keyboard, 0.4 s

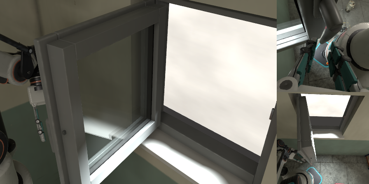R -283 591 737, 19 85 -49, -92 -3 -39, 34. Camera 2016, 0 51 86, 100 0 0

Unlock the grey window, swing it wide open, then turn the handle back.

> a6 r65 w50 i1 z55
